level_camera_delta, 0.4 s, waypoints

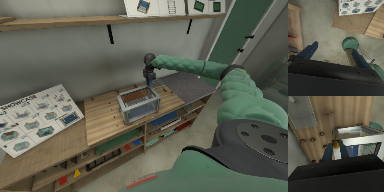R 42 487 661, 0 100 0, 54 0 -84, 23. L -733 102 35, 0 100 0, 89 0 45, 110. Base. Head -27 43. Camera 1536, 0 69 72, 100 0 0

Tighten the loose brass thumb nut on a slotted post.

R500500500500501500515 L500500500 B500500500 E501500
